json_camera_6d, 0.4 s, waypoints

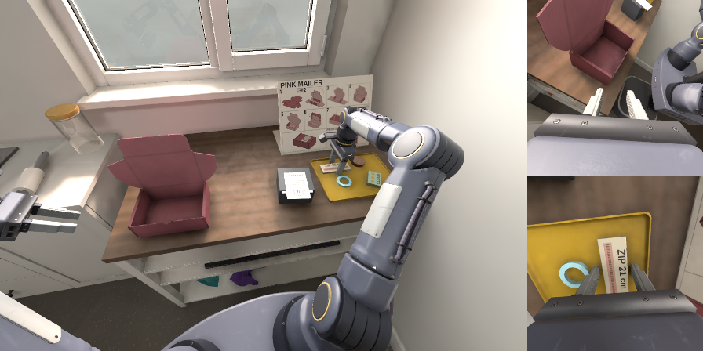R 295 -39 823, 0 68 73, -16 -72 67, 58. L -472 113 492, 70 29 65, 51 43 -75, 42. Base. Head -18 47. Camera 1356, 0 -68 -73
{"right": {"position": [0.295, -0.039, 0.823], "rotation": [-0.987, 0.116, -0.114, -0.163, -0.721, 0.673], "gripper": 0.058}, "left": {"position": [-0.472, 0.113, 0.492], "rotation": [0.493, -0.856, -0.153, 0.510, 0.428, -0.746], "gripper": 0.042}, "base": [0.000, 0.000, 0.000], "head": [-0.314, 0.819]}

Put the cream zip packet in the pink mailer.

{"right": {"position": [0.295, -0.037, 0.825], "rotation": [-0.987, 0.117, -0.114, -0.163, -0.723, 0.671], "gripper": 0.054}, "left": {"position": [-0.472, 0.113, 0.492], "rotation": [0.493, -0.856, -0.154, 0.511, 0.428, -0.746], "gripper": 0.042}, "base": [0.000, 0.000, 0.000], "head": [-0.311, 0.819]}
